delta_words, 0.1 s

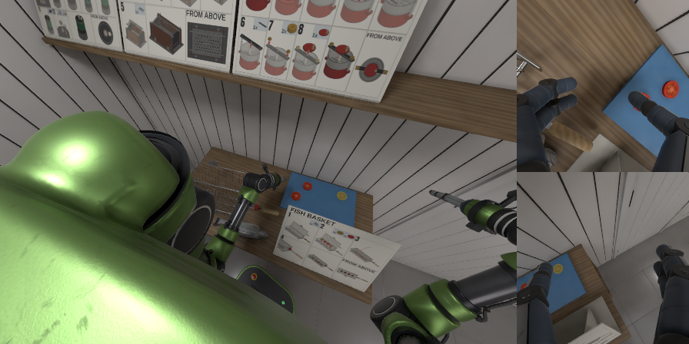R 614 490 207, 49 74 46, 68 0 -73, 126, tips 0 -75 146, 12 74 147, -12 74 147. L 66 773 463, 6 92 39, 94 -17 28, 62, tips 0 40 138, 12 -39 140, -12 -39 139. Base. Camera 1822, 0 82 57, 100 0 0

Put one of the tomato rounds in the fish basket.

R right 0t500500500i500500500m500500500 L right 72 down 34 tipnear 7 cw 1 tipright 1 close 1t500500500i500500500m500500500 B500500500
